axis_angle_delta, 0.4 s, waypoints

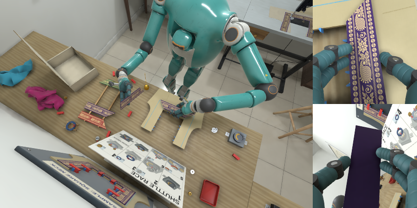R 624 42 221, 46 82 35, 57 3 -82, 40, tips 0 -29 145, 12 24 146, -12 30 147. L 438 231 57, 16 -55 -82, -99 -10 -12, 41, tips 0 30 145, 12 -26 146, -12 -30 147. Base. Camera 762 365 858, -30 -28 -91, -68 74 0

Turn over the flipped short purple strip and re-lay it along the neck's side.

right position: 0.0 0.0 0.0; gripper: 2.5; thumb: 0.0 0.4 -0.1; index: 0.0 0.0 0.0; middle: 0.0 -0.6 -0.1
left position: 0.1 0.1 -0.6; rotation: 0.85 0.19 0.50 0.2; gripper: 4.3; thumb: 0.0 0.2 0.0; index: 0.0 -0.2 0.0; middle: 0.0 -0.2 0.0
